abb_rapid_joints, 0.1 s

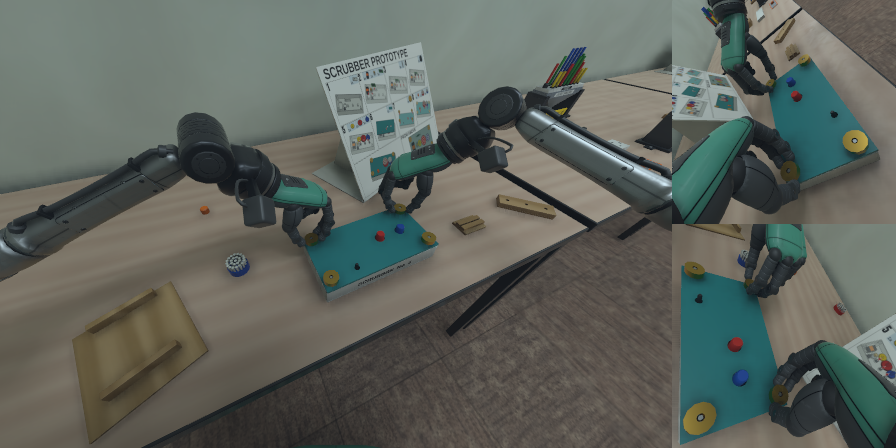R joints 92 48 -64 91 99 -72 -36, 598 -136 55, -1 0 -100, 27 96 0, 19, tips 15 28 124, 24 62 125, 6 62 125, -10 41 66, -22 39 59. L joints 84 46 -59 118 74 -71 8, 514 45 57, -1 0 -100, -54 84 0, 21, tips 15 -26 124, 24 -63 125, 6 -62 125, -10 -40 66, -22 -39 59. Torso joints 90. Base. Head 0 26. Camera 245 0 369, 69 0 -72, 0 -100 0
T_ROB_R: MoveAbsJ [92.1,48.1,-63.9,91.4,99.2,-72.1,-36.0], vmax, fine, tool0;
T_ROB_R: g_MoveTo 19.0;
T_ROB_R: Set_thumb [14.7,28.2,124.0];
T_ROB_R: Set_index [24.0,62.1,125.0];
T_ROB_R: Set_middle [6.3,62.3,124.9];
T_ROB_R: Set_ring [-9.7,40.6,65.5];
T_ROB_R: Set_little [-21.5,39.4,59.5];
T_ROB_L: MoveAbsJ [84.1,46.2,-59.4,118.0,74.0,-71.2,7.9], vmax, fine, tool0;
T_ROB_L: g_MoveTo 21.1;
T_ROB_L: Set_thumb [15.3,-26.2,124.1];
T_ROB_L: Set_index [23.9,-63.0,125.5];
T_ROB_L: Set_middle [6.1,-61.6,125.4];
T_ROB_L: Set_ring [-9.6,-40.2,65.9];
T_ROB_L: Set_little [-21.6,-39.0,59.4];
Set_torso [90.2];
Set_base [0.0,0.0,0.0];
Set_head [0.0,25.6];

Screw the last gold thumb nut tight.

T_ROB_R: MoveAbsJ [92.5,51.6,-66.4,97.5,92.6,-65.8,-20.3], vmax, fine, tool0;
T_ROB_R: g_MoveTo 2.8;
T_ROB_R: Set_thumb [16.8,47.3,118.6];
T_ROB_R: Set_index [22.9,56.5,123.5];
T_ROB_R: Set_middle [6.2,53.5,122.1];
T_ROB_R: Set_ring [-9.7,40.6,62.6];
T_ROB_R: Set_little [-20.5,39.4,57.5];
T_ROB_L: MoveAbsJ [83.9,44.8,-58.7,112.9,83.0,-71.3,-9.4], vmax, fine, tool0;
T_ROB_L: g_MoveTo 2.2;
T_ROB_L: Set_thumb [16.8,-50.1,116.6];
T_ROB_L: Set_index [21.9,-51.3,121.5];
T_ROB_L: Set_middle [5.6,-52.6,120.8];
T_ROB_L: Set_ring [-9.6,-40.2,63.0];
T_ROB_L: Set_little [-20.6,-39.0,57.4];
